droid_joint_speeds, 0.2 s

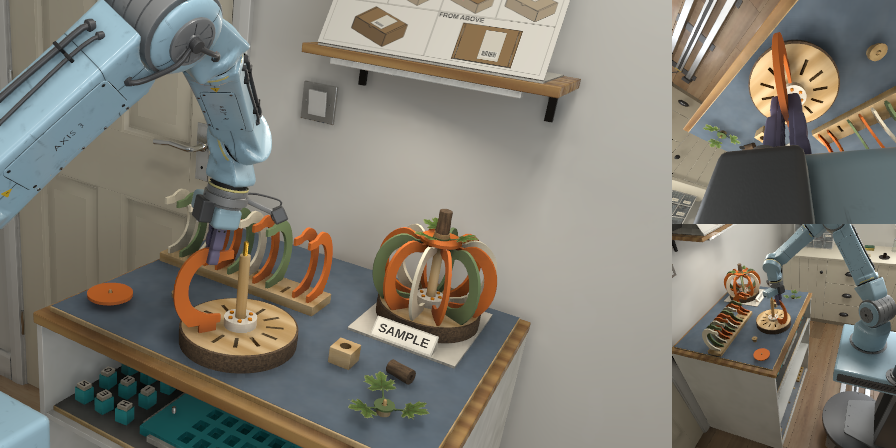R joints 42 40 45 106 -45 66 -153, 517 -76 182, -15 9 -98, 50 87 0, 5. Torso joints 593. Base. Camera -264 -664 610, 85 41 -34, 47 -87 12

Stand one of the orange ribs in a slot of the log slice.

[0.02, 0.08, 0.04, 0.03, -0.09, -0.06, 0.11, 1.00, -0.007, 0.000, 0.000, 0.00]
